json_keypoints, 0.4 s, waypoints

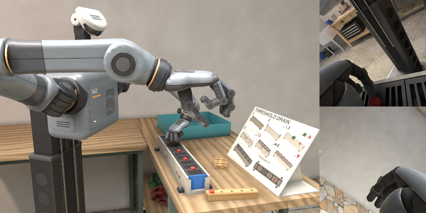R 587 -344 426, 45 22 -87, 79 37 50, 31, tips 17 23 124, 26 71 124, 6 70 124, -13 40 66. L 320 353 82, -4 -2 -100, 50 86 -4, 5, tips 17 -30 107, 25 -59 108, 6 -45 63, -14 -43 57. Base. Camera 645 -904 565, -30 93 -21, 95 31 0
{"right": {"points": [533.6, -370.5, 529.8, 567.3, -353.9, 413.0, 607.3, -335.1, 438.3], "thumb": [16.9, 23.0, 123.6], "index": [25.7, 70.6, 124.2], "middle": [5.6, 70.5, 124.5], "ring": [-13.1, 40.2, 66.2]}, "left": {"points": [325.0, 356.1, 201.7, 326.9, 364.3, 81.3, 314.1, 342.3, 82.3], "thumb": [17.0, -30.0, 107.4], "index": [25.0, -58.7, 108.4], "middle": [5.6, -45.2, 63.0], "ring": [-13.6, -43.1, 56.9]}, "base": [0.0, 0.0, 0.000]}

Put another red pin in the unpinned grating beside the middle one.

{"right": {"points": [534.8, -369.2, 529.7, 568.3, -352.7, 412.8, 608.5, -333.8, 438.1], "thumb": [17.1, 23.2, 123.6], "index": [25.1, 69.9, 124.1], "middle": [5.6, 70.8, 124.4], "ring": [-13.3, 40.0, 66.0]}, "left": {"points": [324.9, 357.0, 194.9, 325.3, 362.6, 74.6, 315.3, 345.3, 75.4], "thumb": [19.2, -40.5, 103.7], "index": [24.1, -49.1, 103.6], "middle": [5.6, -45.2, 62.9], "ring": [-13.6, -43.0, 56.9]}}
